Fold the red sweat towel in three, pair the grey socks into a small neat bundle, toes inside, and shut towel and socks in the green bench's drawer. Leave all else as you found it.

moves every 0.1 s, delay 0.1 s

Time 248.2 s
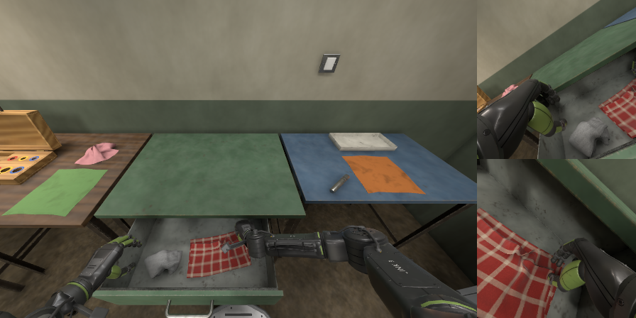C541 R498687329492600503476495597021t515529624i524565625m506565625r490540566l479539560e576607288 L414641293515590540501540409041t515481624i521426626m504425626r488425622l472423609e364546242 E500541

R501508499500500500500t500501500i499500500m500499500r500499500l500501500
Rt500496501i500501501m500502501r500500501l500500501
R501501500l500500501
hold
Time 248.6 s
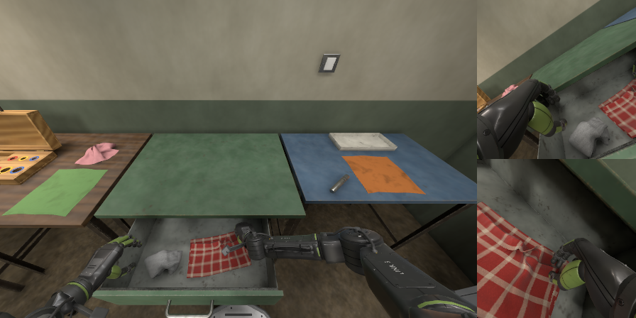C541 R498690329492600503475495597016t515532624i523564625m506562625r490540565l479539559e575608288 L414641293515590540500540409041t515481624i521426626m504425626r488425622l472423609e364546241 E500541

hold
hold
Rt500505500i500494500m500495500
hold
Ri500493499m500495500
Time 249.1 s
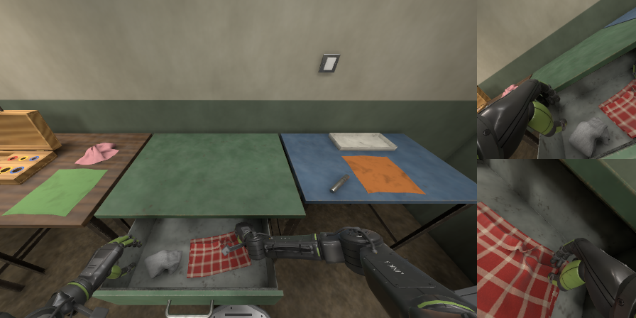C541 R498690329492600503475495597015t515531624i524562626m506562625r490540566l479539560e575608288 L414641293515590540501540409041t515481624i521426626m504425626r488425622l472423609e364546241 E500541

Rt500504500i500493499m500495500
Rm500495500
Rt500504500i500496500m500495500
Rt499504500i500496500m500495500
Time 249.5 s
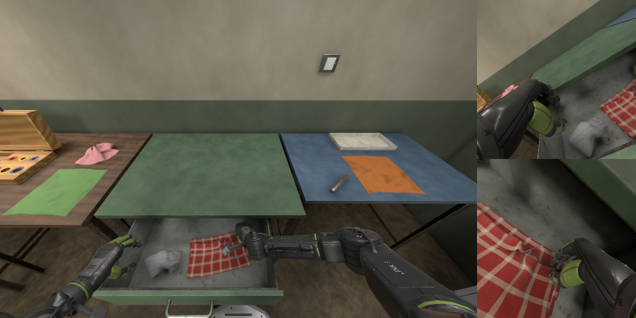C541 R498690329492600503475495597003t516536624i524554625m506555625r490540566l479539560e575608288 L414641293515590540501540409041t515481624i521426626m504425626r488425622l472423609e364546241 E500541

Rt499504500i500496500m500495500
Rt500504500i500495500m500495500
Rt500505500i500496499m500495499
Rt500506500i499496499m500495499
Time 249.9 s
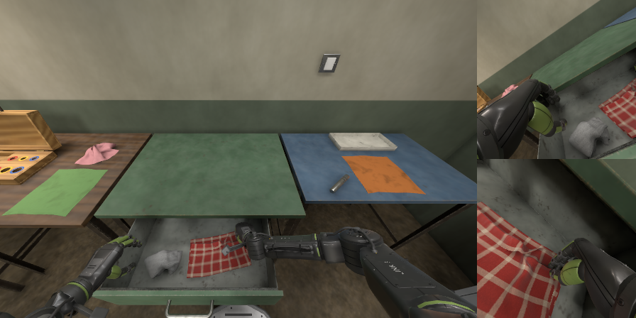C541 R498690329492600503475495597000t515539625i524550625m507551626r490540566l479539560e575608288 L414641293515590540501540409041t515481624i521426626m504425626r488425622l472423609e364546241 E500541

Rt500508499
Rt500507498i499499500m499496498
Rt501513495i498496498m499492496r500500498l500500498
Rt501518493i498493497m498490494r500500497l501500497
